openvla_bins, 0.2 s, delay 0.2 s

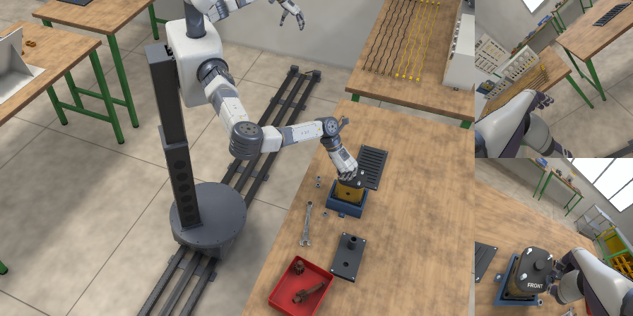R 395 69 1553, 3 68 74, 70 51 -50, 4, tips 15 34 124, 16 61 125, 6 45 63, -10 42 56, -22 42 51. L 289 -708 2243, 3 68 73, -92 -27 29, 96, tips 15 10 123, 21 -103 125, 4 -104 126, -13 -104 122, -29 -103 103. Base. Camera 1372, -3 -69 -73

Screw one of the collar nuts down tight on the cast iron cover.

128 128 129 130 175 180 0 128 124 129 127 131 130 128 128 128 128 128 128 128 128 128 128 128 128 128 128 128 255 128 128 128 128 128 128 128 128 128 128 128 128 128 128 128 128 128 128
